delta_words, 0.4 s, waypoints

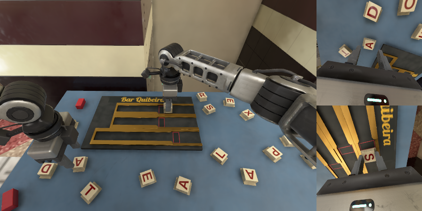R 39 422 415, 0 100 0, 1 0 100, 33. L -244 398 192, 0 100 0, -9 0 100, 48. Base. Head 0 46. Camera 467, 0 72 70, 100 0 0

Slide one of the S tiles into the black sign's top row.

R down 7 close 11 B500500500
